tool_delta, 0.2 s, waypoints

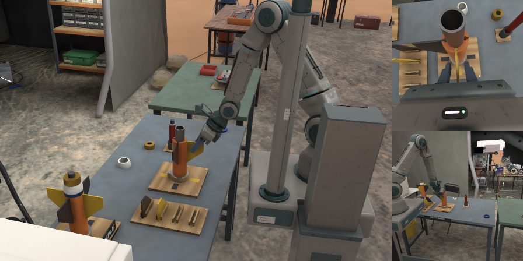R 14 758 1297, -55 82 14, 24 -1 97, 32. Base. Camera 1685, 1 47 88, 100 -3 0

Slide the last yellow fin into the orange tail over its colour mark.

R500500498499501500500 B500500500
